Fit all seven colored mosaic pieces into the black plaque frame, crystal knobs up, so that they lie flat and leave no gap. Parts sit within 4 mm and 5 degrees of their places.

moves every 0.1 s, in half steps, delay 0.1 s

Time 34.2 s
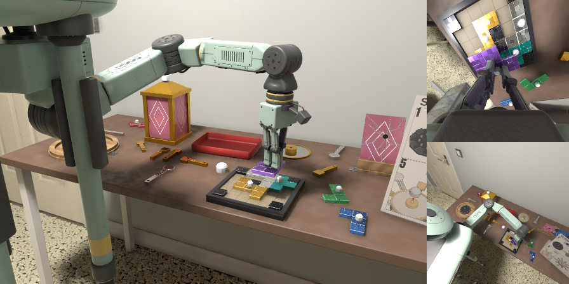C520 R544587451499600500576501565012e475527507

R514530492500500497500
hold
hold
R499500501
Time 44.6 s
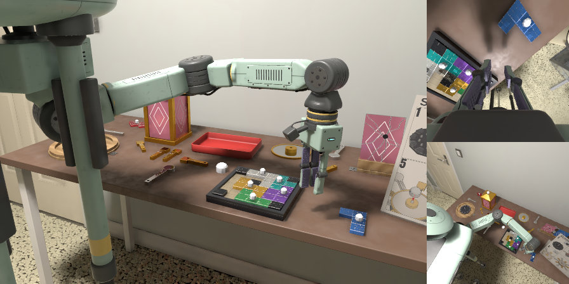C520 R565589430499600500522500402026e494537484

R608522467500538497500
R587534474500532497500
R560536481501524496500
R531528492501514496500
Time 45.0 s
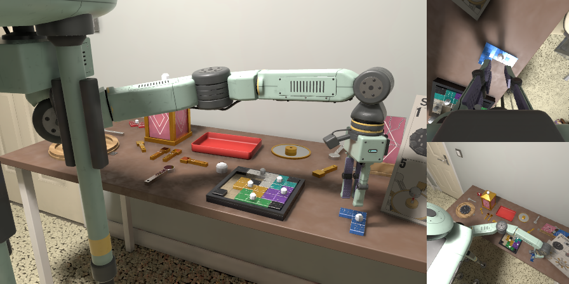C520 R583595424498600500499500400026e502541461

R513514499
hold
hold
hold
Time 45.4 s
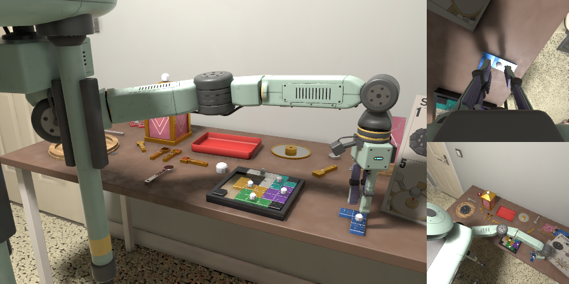C520 R585596424500600500496500400026e502542459

R500526497
R497550494500502500500
R496546496500502500500
R499524499
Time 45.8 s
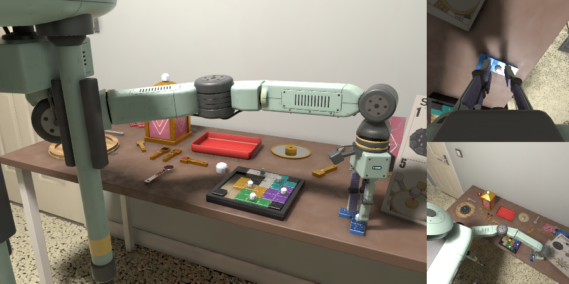C520 R584604423500600500495500400026e502546461

R500506500
hold
R500502500
hold
R500502500500500500473
hold
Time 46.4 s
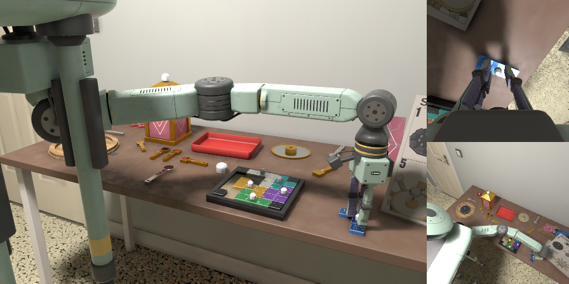C520 R585604423500600500495500400026e502546461

hold
hold
hold
hold
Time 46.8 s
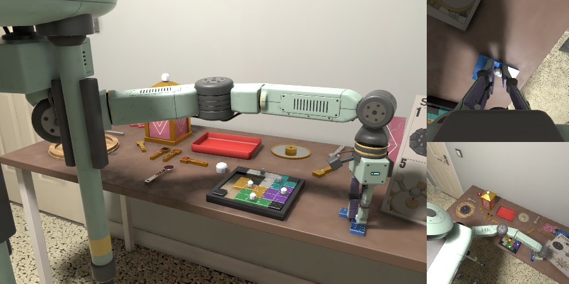C520 R585604423500600500495500400013e502546461

hold
hold
R500496500
R500472500
